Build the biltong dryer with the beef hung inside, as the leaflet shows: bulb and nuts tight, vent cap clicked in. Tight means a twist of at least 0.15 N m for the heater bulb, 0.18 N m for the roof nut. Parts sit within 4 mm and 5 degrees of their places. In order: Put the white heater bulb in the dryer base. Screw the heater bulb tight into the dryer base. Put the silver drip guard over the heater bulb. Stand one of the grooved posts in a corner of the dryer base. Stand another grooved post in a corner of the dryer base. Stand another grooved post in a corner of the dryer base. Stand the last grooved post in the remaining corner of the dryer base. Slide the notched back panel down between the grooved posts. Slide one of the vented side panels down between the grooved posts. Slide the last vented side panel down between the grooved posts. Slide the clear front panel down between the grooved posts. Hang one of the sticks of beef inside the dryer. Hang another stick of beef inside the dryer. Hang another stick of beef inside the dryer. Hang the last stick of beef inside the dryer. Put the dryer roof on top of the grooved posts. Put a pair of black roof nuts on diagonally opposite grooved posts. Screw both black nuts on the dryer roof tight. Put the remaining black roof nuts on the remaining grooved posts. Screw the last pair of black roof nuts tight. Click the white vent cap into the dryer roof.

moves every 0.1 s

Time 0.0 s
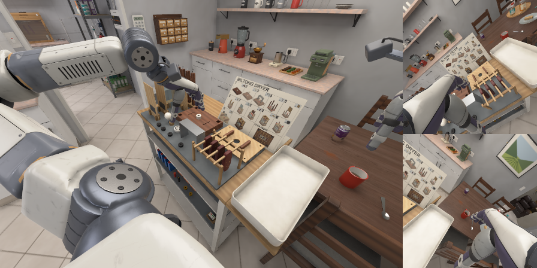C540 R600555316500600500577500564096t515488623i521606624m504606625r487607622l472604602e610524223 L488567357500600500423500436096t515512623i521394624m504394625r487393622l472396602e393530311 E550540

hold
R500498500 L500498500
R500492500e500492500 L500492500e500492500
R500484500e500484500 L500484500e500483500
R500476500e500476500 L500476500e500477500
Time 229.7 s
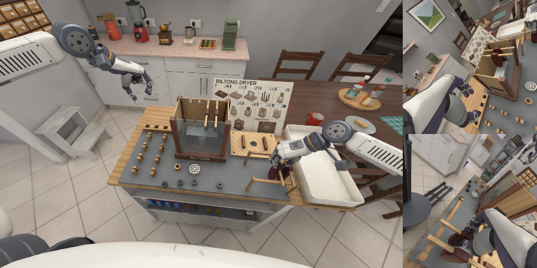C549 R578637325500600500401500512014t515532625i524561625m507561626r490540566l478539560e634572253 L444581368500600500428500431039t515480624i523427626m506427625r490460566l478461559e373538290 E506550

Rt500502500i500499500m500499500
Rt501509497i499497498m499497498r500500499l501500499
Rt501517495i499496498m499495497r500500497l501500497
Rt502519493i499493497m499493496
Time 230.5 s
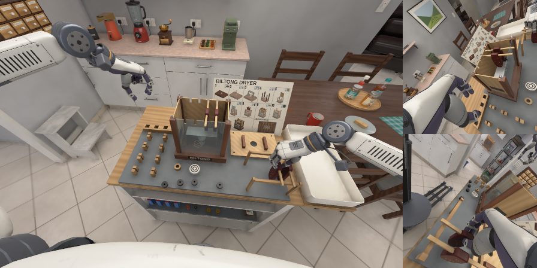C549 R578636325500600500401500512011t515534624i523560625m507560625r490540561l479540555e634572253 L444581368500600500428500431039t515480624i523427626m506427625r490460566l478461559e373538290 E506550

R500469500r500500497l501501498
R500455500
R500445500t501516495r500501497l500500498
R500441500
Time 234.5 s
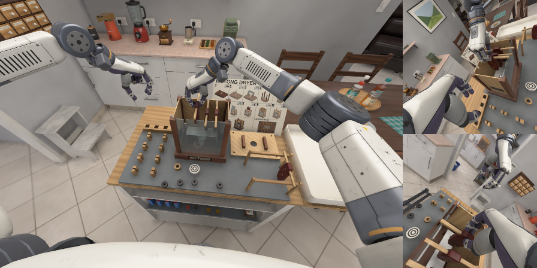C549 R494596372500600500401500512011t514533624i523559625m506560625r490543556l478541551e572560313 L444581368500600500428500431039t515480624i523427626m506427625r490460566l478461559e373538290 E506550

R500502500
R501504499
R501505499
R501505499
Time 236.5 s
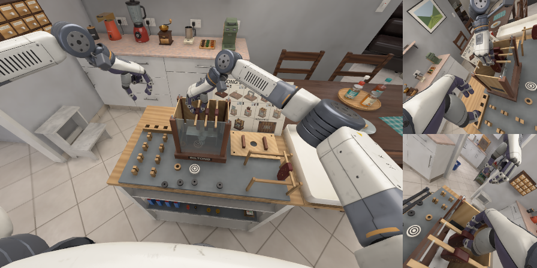C549 R495604372500600500401500512011t514534624i523560625m506560625r490543556l478541551e573565312 L444581368500600500428500431039t515480624i523427626m506427625r490460566l478461559e373538290 E506550

R500500500
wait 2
Rt501511496i500494498m500494497
Rt500503499i500498499m500498499
Rt500499500i500501500m500501500
Rt500497500i499504500m500504500
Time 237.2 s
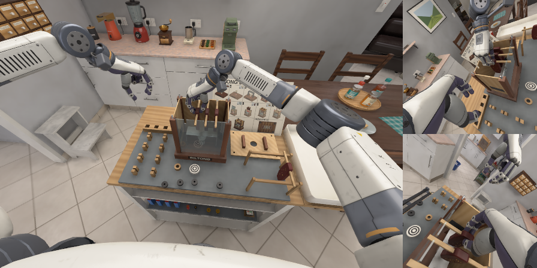C549 R495604372500600500401500512013t514532624i523560625m506560625r490543556l478541551e573565312 L444581368500600500428500431039t515480624i523427626m506427625r490460566l478461559e373538290 E506550

Rt500497500i500505500m500504500
hold
Ri500502500m500502500r500499502l500499502
Rr500496503l500499504
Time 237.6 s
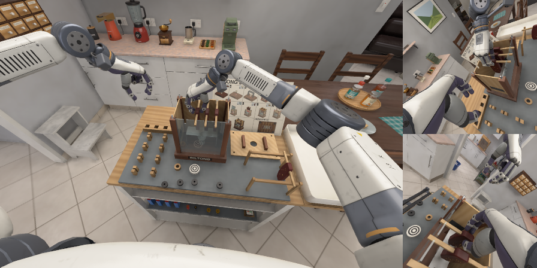C549 R495604372500600500401500512020t514529624i523565625m506564625r490543556l478541552e573565312 L444581368500600500428500431039t515480624i523427626m506427625r490460566l478461559e373538290 E506550

R500498500r500499505l500499503
R500489500r500499503l501499505
R501476499i501500500r500501505
R504462498l501499504
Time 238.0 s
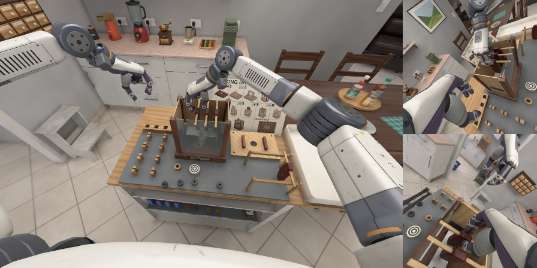C549 R495600372500600500401500512021t514529624i523565625m506565625r490541562l479540557e573563312 L444581368500600500428500431039t515480624i523427626m506427625r490460566l478461559e373538290 E506550

R511456494r500501503l500500502
R527465486r500500502l500500501e529482494
R542481479
R553493475r500499501
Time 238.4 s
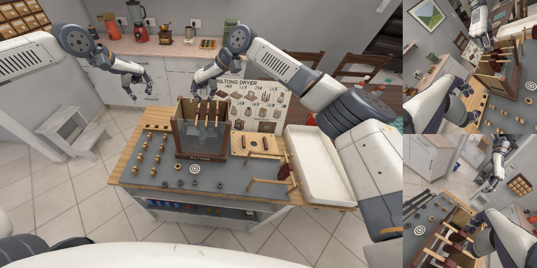C549 R504587367500600500401500512021t514529624i524565625m506565625r490541565l479539559e584557310 L444581368500600500428500431039t515480624i523427626m506427625r490460566l478461559e374538290 E506550

R554498474r500499501
R554500473
R553501473t501500500
R553500473e545504468
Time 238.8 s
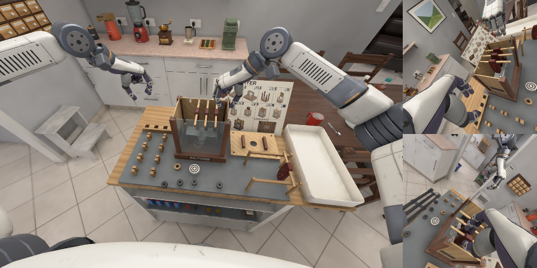C549 R524586357500600501401500512021t514529624i524565625m506565625r490540566l479539559e602560300 L444581368500600500428500431039t515480624i523427626m506427625r490460566l478461559e373538290 E506550

R554501473e543500466
R554500473
R554501473
R553500473
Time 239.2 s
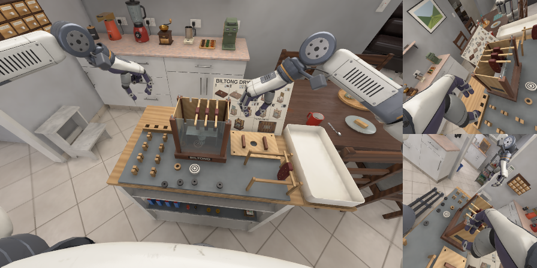C549 R545586346500600501401499512021t515529624i524565625m506565625r490540566l479539559e618560286 L444581368500600500428500431039t515480624i523427626m506427625r490460566l478461559e373538290 E506550

R553501474
R553500474
R553500473e525495458
R552500473e523494456
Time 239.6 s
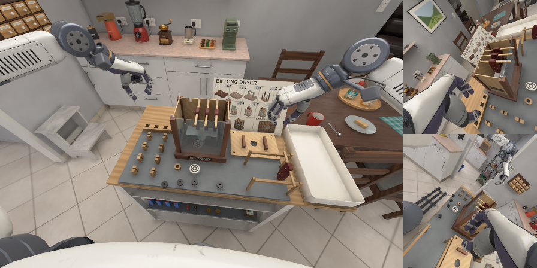C549 R565586336500600500401500512021t515529624i524565625m506565625r490540566l479539559e630561269 L444581368500600500428500431039t515480624i523427626m506427625r490460566l478461559e373538290 E506550

R552501474e520494456
R550509475e516497459
R544519478499499499500e513498461
R529537486
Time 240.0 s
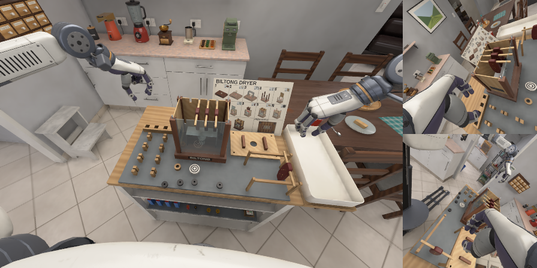C549 R584589326500600500401500511021t515529624i524565625m506565625r490540566l479539559e636559253 L444581368500600500428500431039t515480624i523427626m506427625r490460566l478461559e373538290 E506550

R514550494
R503559499500500500500
R501559501
R500557500
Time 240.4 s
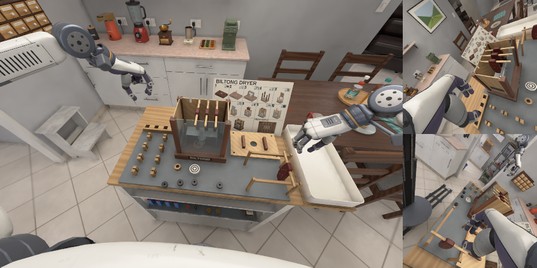C550 R588610324500600500401500511021t515529624i524565625m506565625r490540566l479539559e637563248 L444581368500600500428500431039t515480624i523427626m506427625r490460566l478461559e373538290 E506550

R500551499
R500539499
R500527500
R500513501
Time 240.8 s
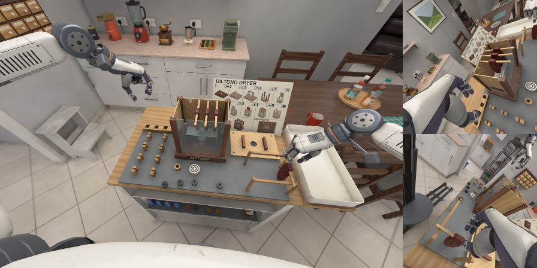C549 R588626324500600500401500511021t515529624i524565625m506565625r490540566l479539559e636568249 L444581368500600500428500431039t515480624i523427626m506427625r490460566l478461559e373538290 E506550

hold
hold
R500501499
R499510499e500499501
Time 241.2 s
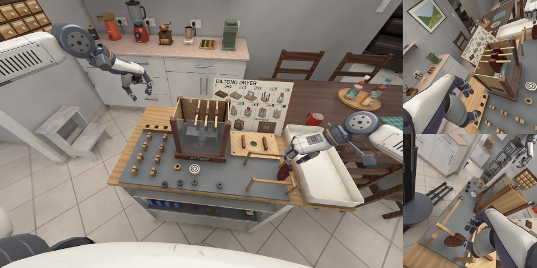C549 R588628324500600500401500511021t515529624i524565625m506565625r490540566l479539559e636568249 L444581368500600500428500431039t515480624i523427626m506427625r490460566l478461559e373538290 E506550

R499520498
R499524499
R500522499
R500513500
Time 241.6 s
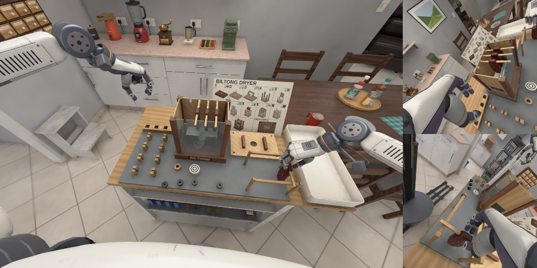C549 R588636324500600500401500511021t515529624i524565625m506565625r490540566l479539559e636570249 L444581368500600500428500431039t515480624i523427626m506427625r490460566l478461559e373538290 E506550

hold
hold
hold
Rt500505500i500496500m500495500
hold
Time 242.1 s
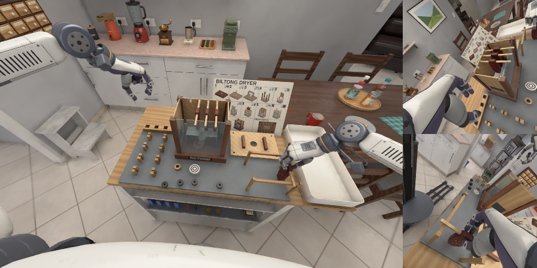C549 R588637324500600500401500511017t515531624i524563625m506562625r490540566l479539559e636570249 L444581368500600500428500431039t515480624i523427626m506427625r490460566l478461559e373538290 E506550

Ri500495500m500495500
Rt500499500i500495500
Rt500501500i499500500m500499500
Rt501509497i499498499m500497498r500500499l500500499
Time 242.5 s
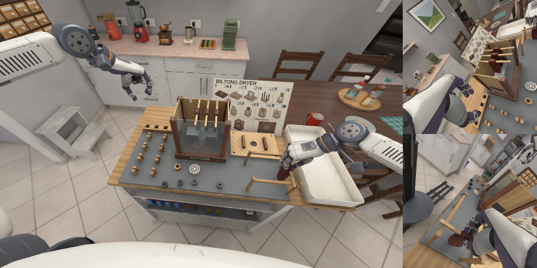C549 R588637324500600500401500511014t515531625i524560626m506560626r490540566l479539559e636570249 L444581368500600500428500431039t515480624i523427626m506427625r490460566l478461559e373538290 E506550

Rt501516495i499496498m500494497r500500497l500500497
Rt502519493i499493497m500492496l501500497
Rt501516494i499492497r500500497
Rt501516495r500500497l501501498
